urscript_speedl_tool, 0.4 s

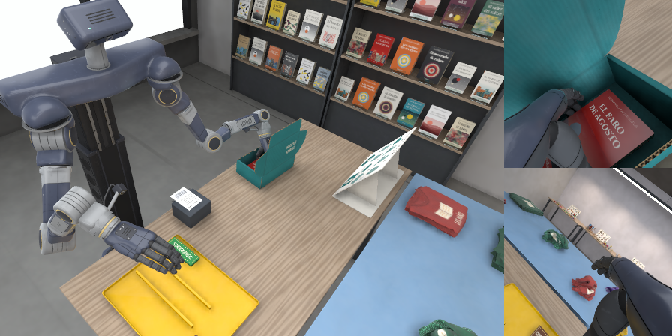R -183 739 466, 40 91 -14, 85 -42 -30, 96, tips 15 -22 117, 21 116 118, 4 117 119, -13 118 115, -28 114 95. L 135 1056 1224, -13 98 -14, -61 3 79, 96, tips 4 15 119, 21 -118 117, 4 -106 124, -13 -103 120, -28 -114 95. Base. Camera 1088, 5 66 75, 100 -7 0

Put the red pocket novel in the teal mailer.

speedl(in_tool([0.000, 0.000, 0.000, 0.00, 0.00, 0.00]), a=5) # right
rq_move(0) # right
set_thumb([0.000, 0.000, 0.000]) # right
set_index([0.000, 0.000, 0.000]) # right
set_middle([0.000, 0.000, 0.000]) # right
set_ring([0.000, 0.000, 0.000]) # right
set_little([0.000, 0.000, 0.000]) # right
speedl(in_tool([-0.003, 0.001, 0.004, 0.00, 0.00, 0.00]), a=5) # left
rq_move(0) # left
set_thumb([-0.001, 0.056, -0.013]) # left
set_index([0.000, 0.000, 0.000]) # left
set_middle([0.000, -0.042, -0.004]) # left
set_ring([-0.001, -0.045, -0.004]) # left
set_little([0.000, 0.000, 0.000]) # left
set_base([0.000, 0.000, 0.000])
